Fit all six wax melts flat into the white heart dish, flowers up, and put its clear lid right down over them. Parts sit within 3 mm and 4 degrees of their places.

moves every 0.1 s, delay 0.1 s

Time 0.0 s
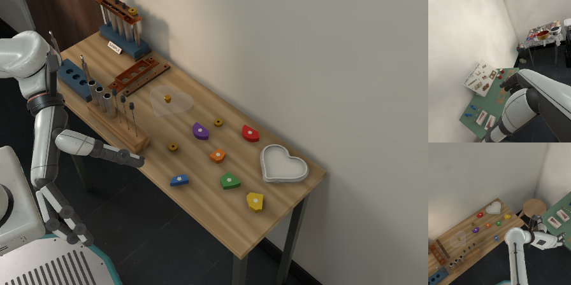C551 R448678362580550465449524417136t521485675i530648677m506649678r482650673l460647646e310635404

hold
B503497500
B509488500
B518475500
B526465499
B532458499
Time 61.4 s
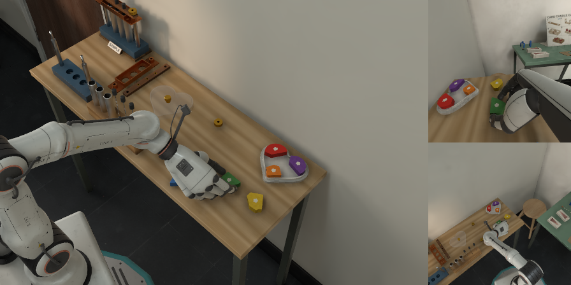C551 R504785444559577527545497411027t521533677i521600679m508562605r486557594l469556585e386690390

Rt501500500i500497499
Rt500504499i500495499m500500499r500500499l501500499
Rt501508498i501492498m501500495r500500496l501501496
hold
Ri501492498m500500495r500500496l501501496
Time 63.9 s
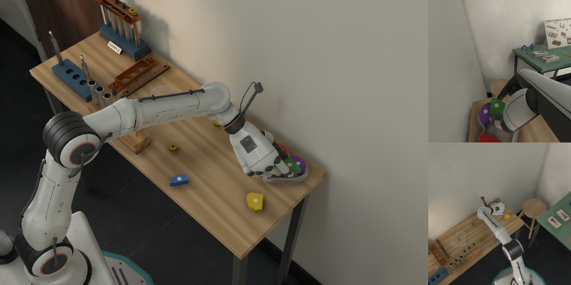C551 R548777450563577514525497403024t521534677i522596678m509564589r486561580l469560572e417700414

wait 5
R499498499
hold
Rt500508498
hold
Rt500507499i501494499
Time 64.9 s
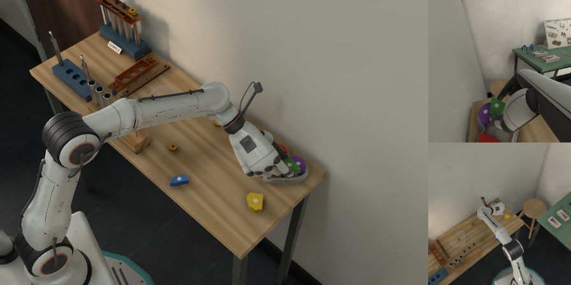C551 R548776450563577514525497403024t521534676i522596678m509564589r486561580l469560572e417700414

R499500500t500506499i501495499m500500501l501499501
R499501500500499500500t500505499i500496499m500499502r499499502l501499502
R499503499t500504499m500499504r500499503l501498503
R499503499i500496500m500499504r500499504l501499503
R500504499t500503500m500499504r500499503l501499503
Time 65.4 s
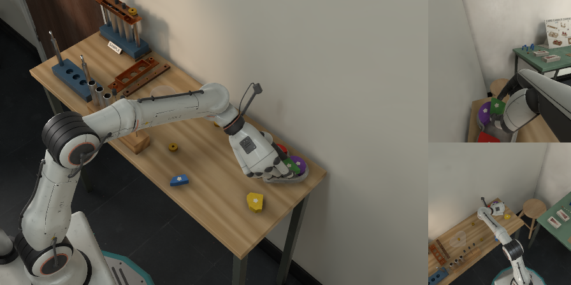C551 R548778450563577515526497403024t521534676i521597678m509563592r486560582l469558574e417700413

R500504499m500499504r500499503l501499503
R499504499i500496499
R499503500i500497499m500500503r500499502l501499502
R499504500
R500504499m500500502r500499502
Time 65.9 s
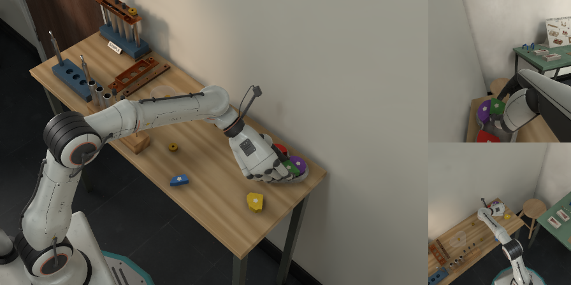C551 R548780451563577515526497404024t521534677i521597678m509562597r486558586l470557578e418700414

R500504499l500500501
R499503499m500500502
R499502499
R500500498500499500500
hold
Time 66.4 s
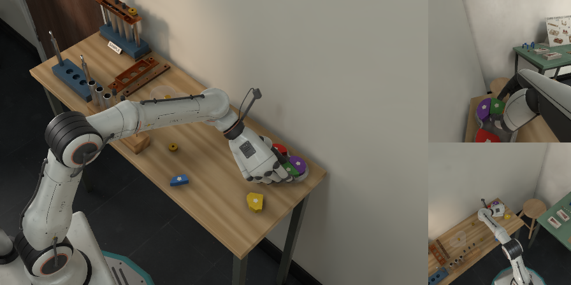C551 R548782450563577515526497404024t521534677i521597678m509562599r486558588l469556579e418700414

hold
hold
Rt500502500i500498500
Rt500501500i500499500
Rt500499500i500501500
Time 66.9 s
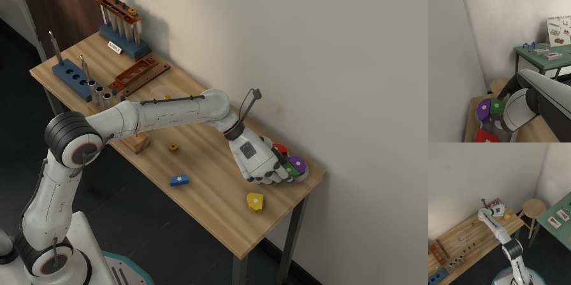C551 R548782450562577515527497404024t521534677i521597678m509562599r486558588l469556579e418700414

Rt500498500i500501500
Rt500497500i500502500
Ri500502500
Rt500499500i500502500m500500502r500500502l500500502
Rt501501500m500500503r500500503
Rl500500502
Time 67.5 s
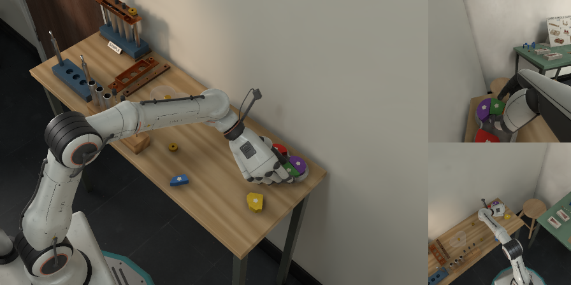C551 R548782450562577515527497404029t521531677i521600678m509562600r486558589l469556580e418700414

Rm499500503r500500503l500500502
Rm499500503r500500503l501500502
Rl501500502
Rm500500502r500499502
R500495499t500498500i500501500l500499501
R500485499
R497475498500496501500
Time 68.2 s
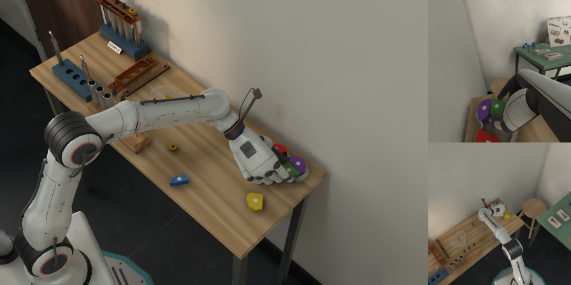C551 R548781450562577515527497404029t521531677i521602679m509561605r486557594l470556584e418700414

R491470496499486503500
R484471494498477505500
R477475493498470505500
R474480493498466503500
R473486494500470501500
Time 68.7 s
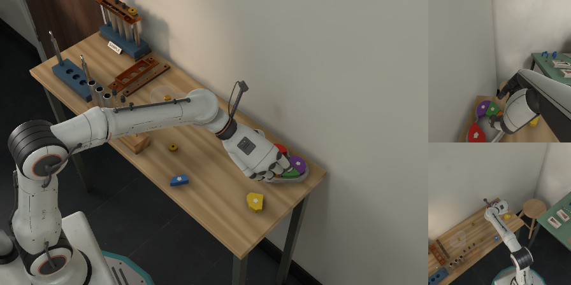C551 R540768449548581533560497420030t521530677i522603679m509561605r486557594l469555584e404693402

R474490495502474500500
R476492496502477499500
R480494497502482498500
R483496498503486499500
R485498498503488499500
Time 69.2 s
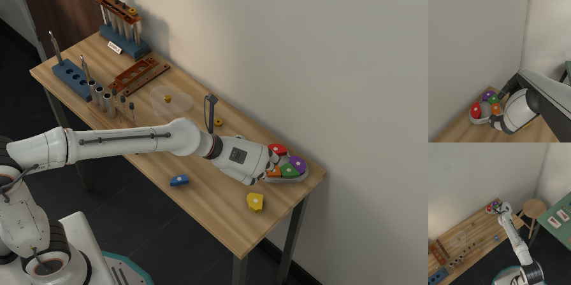C551 R528763449532580551587497451030t521530677i522603679m509561605r486557594l469555584e385690389

R486499499502489499500
R487499499502490500500
R487500499502491500500
R487500499502491499500
R486501500502490500500
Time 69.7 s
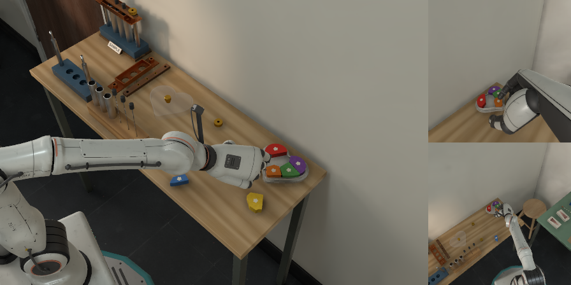C551 R519763449521577560595497470030t521530677i522603679m509561605r486557594l469555584e378690387

R486500500502489500500
R484501500503488500500
R482502500503486500500
R479503500503484500500
R474504500503479500500
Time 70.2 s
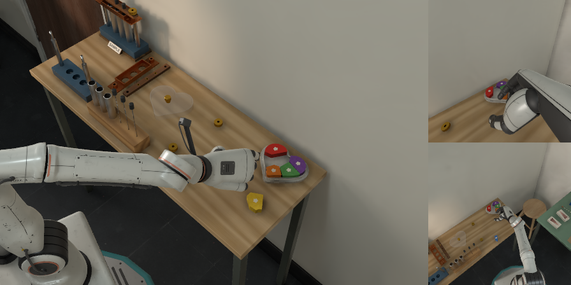C551 R511764449509575566599497489030t521530677i522603679m509561605r486557594l469555584e375690387

R469505501503474500500
R467507501502469501500
R465510501501465501500
R467511501500462501500
R469511501499460501500
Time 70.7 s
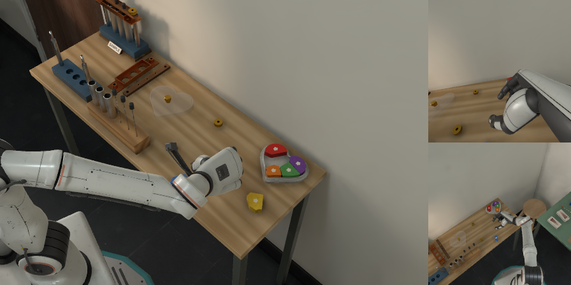C551 R492767450477573564592496538030t521530677i522603679m509561605r486557594l469555584e382690389

R473511501498458500500
R477510500499459500500
R481508500499459500500
R484506501499460500500
R487505501499463500500
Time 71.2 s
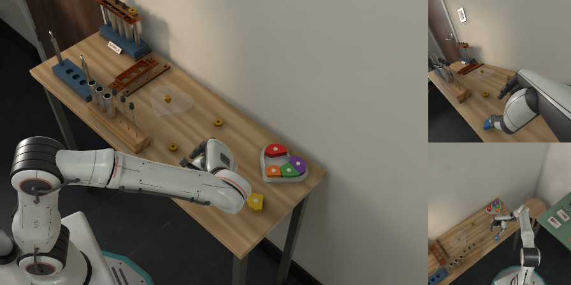C551 R476772448441576527536495593030t521530677i522603679m509561605r486557594l469555584e407693391

R490504500499468501500
R492504500499472501500
R493505500499476501500
R495507500499482501500
R496510499499487501500
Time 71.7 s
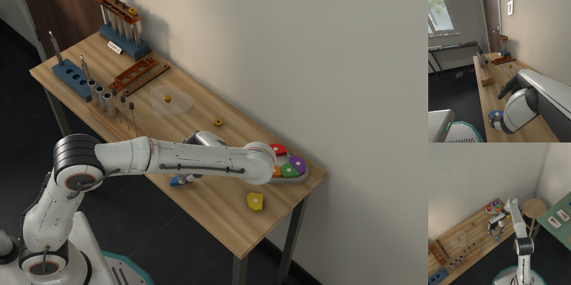C551 R471775447437577493484496599030t521530677i522603679m509561605r486557594l469555584e424700397

R498509499499492501500
R499504499
hold
hold
hold
R499508499t500505500i500495500
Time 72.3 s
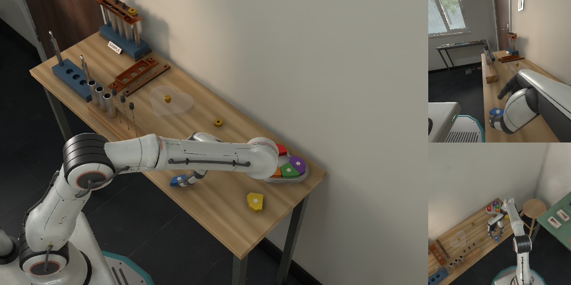C551 R471777446437576487475496597030t521530677i522603679m509561605r486557594l469555584e428702400

R499516499t500507500i500493500
R499517499
R499512499t500505500i500493500
R498506499t500505500i500493500
Rt500505500i500493500
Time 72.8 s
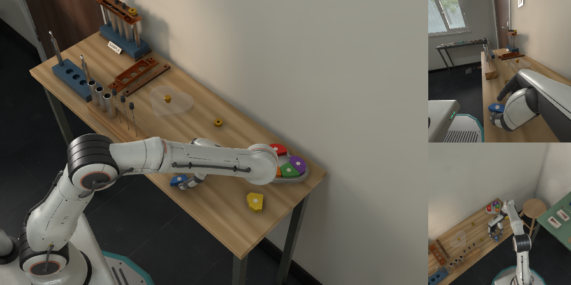C551 R471784446437576486475496597020t521537677i522596679m509561605r486557594l469555584e430703401

Rt500505499i500492499
R500499500t500505499i500492499
Rt500504500i501493500
Rt500499500i500498500
Rt500502500i500497499m500500499r500501499
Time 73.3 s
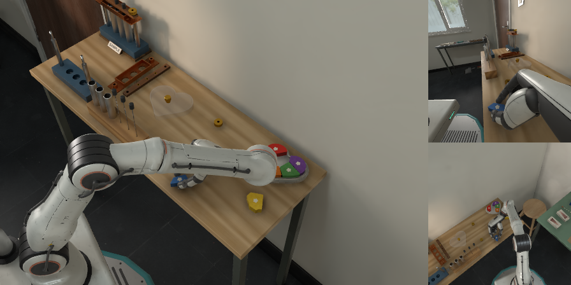C551 R471785446437576486475497597008t522544676i522585679m509561605r486557594l469555584e430703401

R499500499t501506498i501494497m500500496r500500496l501501497
Rm500499495l501501496
Rt500509498i501493498m500500495r500500496
Rm500500495r500500496l501501496
Rm500500495r500500496
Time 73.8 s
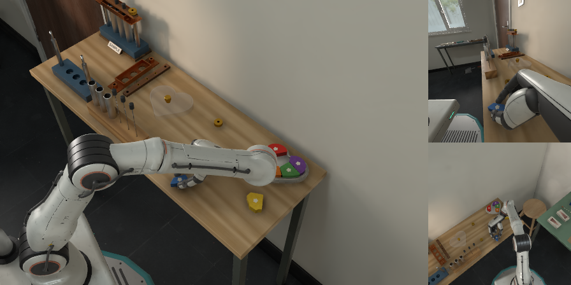C551 R471785446437576486475497597007t522544676i523584678m509561601r486557590l470556581e430703401

R500498499m500500496r500500496l501501497
R502490499500502499500m500500496r499501496l500501497
R506483499500506499500t501507498m500500496r499501496l500501497
R515483500501514499500
R525488499501522498500m500501496r500501497l500501497
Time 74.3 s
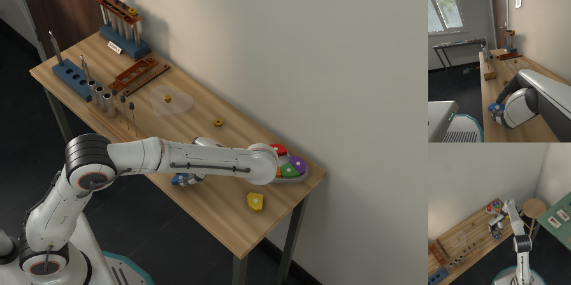C551 R472781446437577489479497598007t521544676i522584678m509562594r486557584l470558576e429702400

R533490498500529497500
R538490499500534496500
R543489501500538496500m500501498r500502498
R545489502499539496500
R546491504499539497500
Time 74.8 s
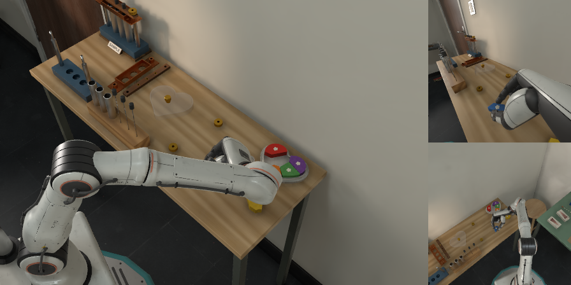C551 R491776449443579522532497595008t521544676i522584678m509563590r486559581l469559573e423699393

R546494506500539498500r499502499
R546496507501539499500
R545498508502538499500
R541500509502534499500
R537501510502530499500
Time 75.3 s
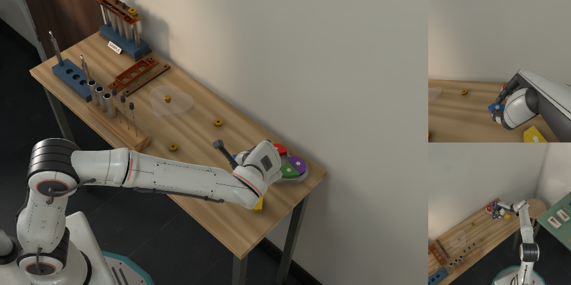C551 R518773454469579554585498552008t521544676i522584678m509564589r486561580l469559573e413695391

R531501510502525499500
R525503509502521498500
R517507506501515498500
R510509504500509499500
R505506502500505499500
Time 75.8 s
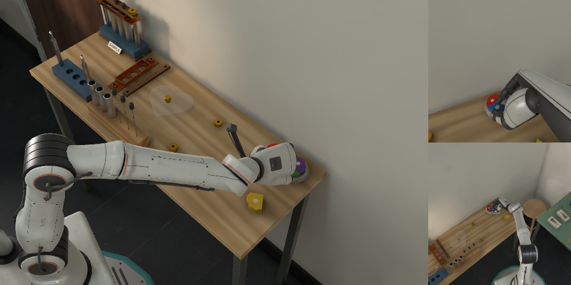C551 R535775459494576564599497513008t521544676i522584678m509564589r486561580l469559573e411694394

hold
hold
hold
hold
hold
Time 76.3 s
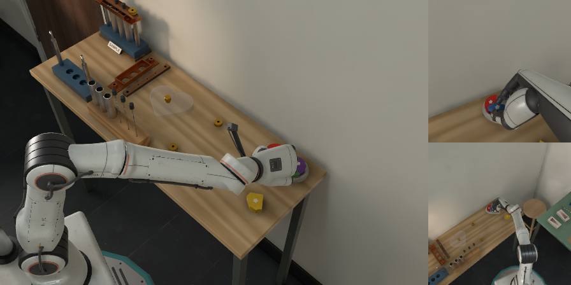C551 R537776460497576564600496509008t521544676i522584678m509564589r486561580l469559573e412694394

hold
R499500499t502506499i501495499m500500501
R498502499501501500500t502505499m500500502r500499501l500500501
R498503499501502500500t501504499i500496499m500499503r500499503l501499502
R499504500m500499504r500499504l501499503
R499504500t500503500i500496499m500499504r500499504l501499503
R499505500m500500504r500499503l501499503
